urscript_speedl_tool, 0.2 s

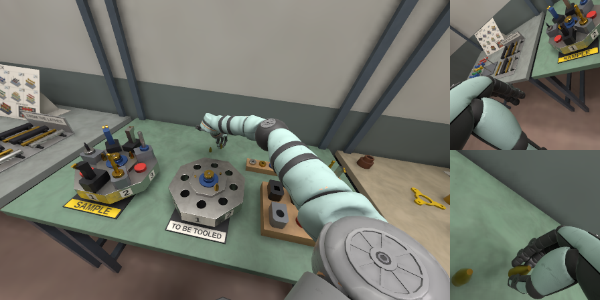R 17 475 645, 0 100 1, 61 -1 80, 8, tips 13 29 104, 21 50 105, 5 51 105. L -386 166 -116, 0 100 0, 58 0 -81, 81, tips 13 10 103, 18 -89 104, 3 -90 105. Base. Head -36 31. Camera 1368, 5 61 79, 100 -8 0

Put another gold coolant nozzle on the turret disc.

speedl(in_tool([-0.062, -0.178, -0.148, 0.00, 0.00, 0.00]), a=5) # right
rq_move(255) # right
set_thumb([0.000, 0.000, 0.000]) # right
set_index([0.000, 0.000, 0.000]) # right
set_middle([0.000, 0.000, 0.000]) # right
speedl(in_tool([0.000, 0.000, 0.000, 0.00, 0.00, 0.00]), a=5) # left
rq_move(0) # left
set_thumb([0.000, 0.000, 0.000]) # left
set_index([0.000, 0.000, 0.000]) # left
set_middle([0.000, 0.000, 0.000]) # left
set_base([0.000, 0.000, 0.00])
set_head([0.00, 0.00])
